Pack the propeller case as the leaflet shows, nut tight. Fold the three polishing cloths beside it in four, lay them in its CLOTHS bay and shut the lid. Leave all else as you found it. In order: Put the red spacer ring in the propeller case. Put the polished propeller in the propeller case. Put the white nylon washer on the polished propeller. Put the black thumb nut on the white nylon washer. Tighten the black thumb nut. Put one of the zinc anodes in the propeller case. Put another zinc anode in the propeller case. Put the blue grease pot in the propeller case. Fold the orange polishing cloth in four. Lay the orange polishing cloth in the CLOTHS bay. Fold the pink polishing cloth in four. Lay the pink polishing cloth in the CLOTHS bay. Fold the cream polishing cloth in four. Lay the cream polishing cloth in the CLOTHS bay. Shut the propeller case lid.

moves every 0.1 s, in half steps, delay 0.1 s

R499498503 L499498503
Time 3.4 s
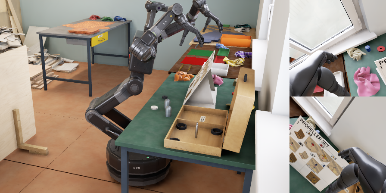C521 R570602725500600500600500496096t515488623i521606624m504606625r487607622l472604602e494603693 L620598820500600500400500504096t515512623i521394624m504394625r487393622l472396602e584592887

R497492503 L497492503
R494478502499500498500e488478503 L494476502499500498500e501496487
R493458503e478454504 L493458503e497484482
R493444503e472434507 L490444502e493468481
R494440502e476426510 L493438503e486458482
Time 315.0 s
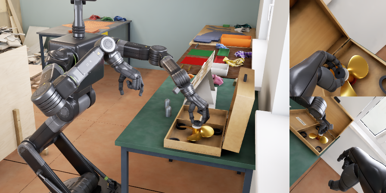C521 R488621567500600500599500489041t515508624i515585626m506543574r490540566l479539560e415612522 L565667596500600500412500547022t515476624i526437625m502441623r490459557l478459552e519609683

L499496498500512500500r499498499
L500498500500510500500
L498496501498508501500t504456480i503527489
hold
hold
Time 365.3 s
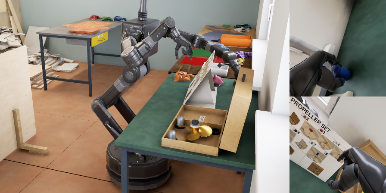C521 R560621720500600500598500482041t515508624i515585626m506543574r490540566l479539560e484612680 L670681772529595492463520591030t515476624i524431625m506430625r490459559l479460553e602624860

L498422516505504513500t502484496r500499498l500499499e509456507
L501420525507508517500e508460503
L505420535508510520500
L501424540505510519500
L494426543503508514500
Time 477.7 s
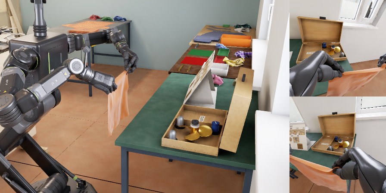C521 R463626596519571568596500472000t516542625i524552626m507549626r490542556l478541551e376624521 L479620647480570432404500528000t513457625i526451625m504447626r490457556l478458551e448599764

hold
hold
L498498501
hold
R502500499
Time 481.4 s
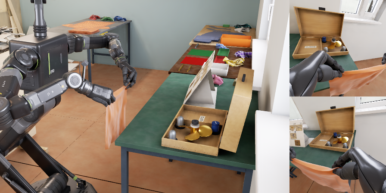C521 R462641594520571568596500472000t516542625i524552626m507549626r490542556l478541551e368627521 L478641646481571432404500528000t513457625i526451625m504447626r490457556l478458551e448607763

R514532497 L516534496501500502500
R523528493501500504500 L524530495501500504500
R529526491503500507500 L529524493501500508500
R535520490501500508500 L535520490501498508500
R537518490501500508500e533508506 L539516489503498507500
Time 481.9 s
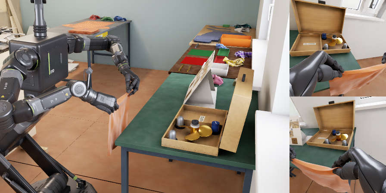C521 R466650593518570569596503472000t516542625i524552626m507549626r490542556l478541551e370631522 L482650645479571433404497528000t513457625i526451625m504447626r490457556l478458551e450611760

R539516489501500508500 L537516490503500507500e521492477
R539516489504500509500 L539516491504500509500
R539514489504500509500 L539516491502500510500
R537516490501500508500 L537518490501500508500
R537516490501500508500 L537514490503500507500
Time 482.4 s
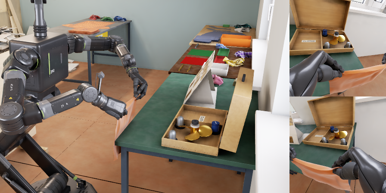C521 R476654590512570571596511473000t516542625i524552626m507549626r490542556l478541551e378633525 L492654642473570434404489527000t513457625i526451625m504447626r490457556l478458551e455610754

R537514490503500507500 L539512489503500507500
R538512487504502509500 L539510491504500509500
R541508488502502510500 L539510491504498509500
R541506490502500510500 L541506488504498509500
R541504488502500510500 L541506488502500510500
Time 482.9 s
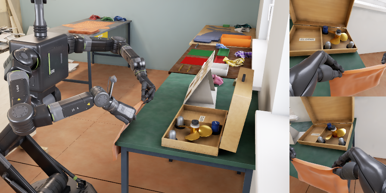C521 R485658587506569572594520473000t516543625i524552626m507549626r490542556l478541551e387635529 L502658639468570436406481527000t513457625i526451625m504447626r490457556l478458551e460610747

R541504488502500510500 L541504490502500510500
R541504488502500510500 L541504490504500509500e519500462
R541504488503500507500 L541502488504498509500e519500460
R541504488504502509500 L541504488504498509500e519504456
R541502488502502510500 L541504488504500509500e517508455
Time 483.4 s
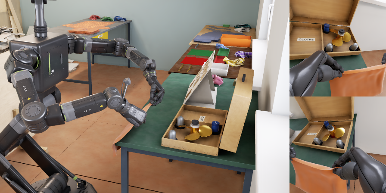C521 R496660584500568574592528474000t516543625i524552626m507549626r490542556l478541551e398635533 L513660636461568438408472526000t514457625i526451625m504447626r490457556l478458551e465611738

R541502488502500510500 L541504490504500509500e516508453
R541504488502500510500 L541504490502500510500e514510449
R539504489504500509500 L539502489502500510500e514508447
R535502490501500508500 L535504490501500508500
R531502492501502508500 L531502492503498507500
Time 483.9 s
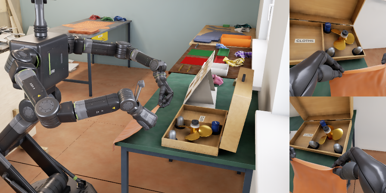C521 R507661581494565576589537475000t516543625i524552626m507549626r490542556l478541551e409633540 L523661633455566439411463526000t514457625i526451625m504447626r490457556l478458551e468613726

R526500494500502506500 L526500494502498506500
R519500495501500504500 L521500494501500504500
R509500496501500502500
hold
hold
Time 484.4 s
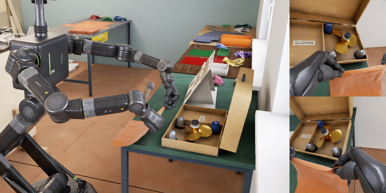C521 R513662580491564577587542475000t516543625i524552626m507549626r490542556l478541551e416630545 L529662631452564440413458525000t514457625i526451625m504447626r490457556l478458551e470614717

hold
R498498501
hold
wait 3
R499498503499500498500 L504496500
R500498504 L509496501499500498500
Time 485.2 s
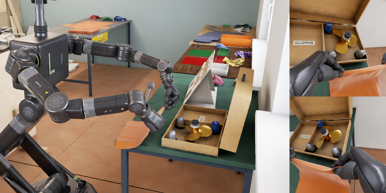C521 R513662580491564576587542475000t516543625i524552626m507549626r490542556l478541551e417630545 L529662631452564440413458525000t514457625i526451625m504447626r490457556l478458551e470614717

R498498505499500496500 L514496499499500496500
R498498507498500494500 L517498500499500496500
R498498507497500493500 L519498499500500494500
R498498507497500493500 L517498500499500492500
R493500505496500491500 L505496502497500488500
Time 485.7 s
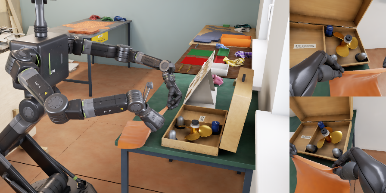C521 R513662581494565575589538474000t516543625i524552626m507549626r490542556l478541551e416631545 L534662631454565440411461525000t514457625i526451625m504447626r490457556l478458551e470615714

R489502504497500486500 L491496506497500486500
R484502504496500484500 L481496507496500484500
R483502507495500483500 L475498508494500485500
R483502505495500483500 L473498508494500485500
R481504505496500484500 L471498509493500483500e491496547
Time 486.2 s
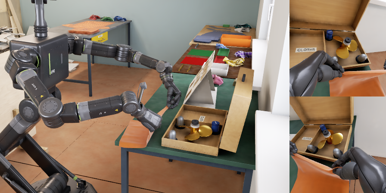C521 R511663582501568573592527473000t516543625i524552626m507549626r490542556l478541551e410635542 L532662632462568438408472526000t513457625i526451625m504447626r490457556l478458551e469616721

R481504505496500484500 L473496508495500483500
R481504505496500484500 L473496508496500484500
R481504505496500484500 L473498508496500484500
R483504505496500484500e473508485 L471500509494500485500
R483506505496500484500 L473498508494500485500
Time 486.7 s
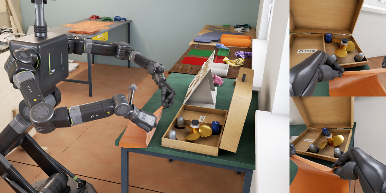C521 R507665583511570570595513472000t516542625i524552626m507549626r490542556l478541551e402639538 L526662633472571435405487527000t513457625i526451625m504447626r490457556l478458551e466614732

R481504505496500484500 L473498508494500485500
R481504505496500484500 L473498508496500484500
R481504505496500484500 L471500507496500484500
R483504505496500484500 L472498507496500484500
R481504505496500484500 L472500507494502485500e486508525
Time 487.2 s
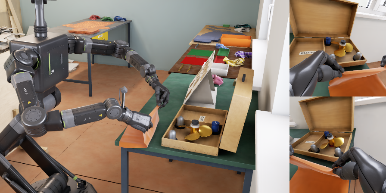C521 R503667584520571568596499472000t516542625i524552626m507549626r490542556l478541551e395641535 L520662635481571432404501527000t513457625i526451625m504447626r490457556l478458551e463614740

R481506505494500485500 L472502507495502487500e487514520
R481508507495500487500 L475508508497500488500e484522519
R483510505496500489500 L477510507498500490500
R483510505496500491500 L477512507498500490500
R481510505496500491500 L476510505498500490500
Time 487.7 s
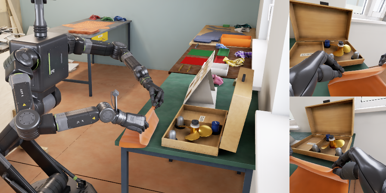C521 R500669585529571565595486472000t516542625i524552626m507549626r490542556l478541551e388644534 L515664637489571430405513528000t513457625i526451625m504447626r490457556l478458551e460619745

R481508505496500491500 L476510505497500488500
R481508505496500489500 L477510507497500488500
R481508505496500489500 L477512507497500488500
R481510505496500489500 L477512507498500490500
R481508505497500488500 L477512507498500490500
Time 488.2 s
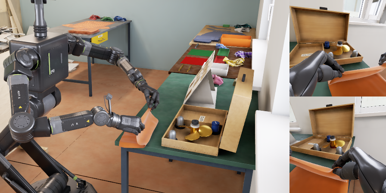C521 R495672586535570562593477473000t516542625i524551626m507549626r490542556l478541551e382647534 L509667638496570429406522527000t513457625i526451625m504447626r490457556l478458551e454628749

R481508505498500490500 L479510506497500488500
R481510505496500491500 L479510506497500488500
R483508505496500489500 L476510505496500489500
R481510505496500489500 L477512507496498491500
R481510505496500491500 L477512507498498490500
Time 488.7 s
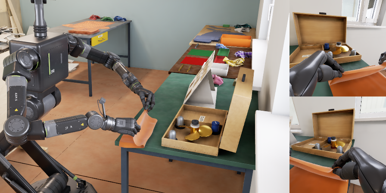C521 R491674587542569560591468473000t516542625i524551626m507549625r490542556l478541551e376651535 L504670639502569427409531527000t513457625i526451625m504447626r490457556l478458551e447637751

R481510505496500491500 L479510506498500490500
R484508504496500491500 L478510504498500490500
R484508504496500491500 L481510505498500490500
R489506504497500493500 L484508504499500492500
R491504504498500494500 L491504504498500494500
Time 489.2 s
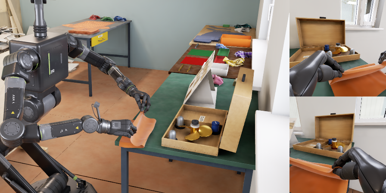C521 R487677588547567557588460475000t516542625i524551626m507549625r490542556l478541551e370655538 L500673641509567426412539526000t513457625i526451625m504447626r490457556l478458551e440645753

R496500501 L494500502499500496500
Le501498502
hold
hold
hold
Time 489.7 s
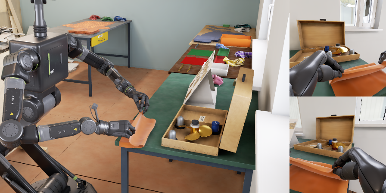C521 R486678588549566557587458475000t516542625i524551626m507549625r490542556l478541551e369657539 L498674641511566426413542525000t513457625i526451625m504447626r490457556l478458551e438647753

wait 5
R497500499 L494502500
R496504500499498498500 L489506500499498498500
R491506499499498496500 L483512500499498496500
R489508500499496496500 L481516501499496496500
R489508500499496496500 L479516502499496496500
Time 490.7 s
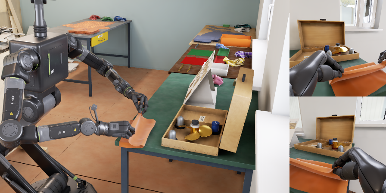C521 R486679588549566557587457476000t516542625i524551626m507549625r490542556l478541551e368657538 L497675641512566426413543524000t513457625i526451625m504447626r490457556l478458551e436649753

R490510497499496496500 L479516502499496496500
R490512497499498496500 L479516502500496494500
R490512497500498496500 L479518502
R491510499500496496500 L479516502499498496500
R491510499499496496500 L482516503499496496500
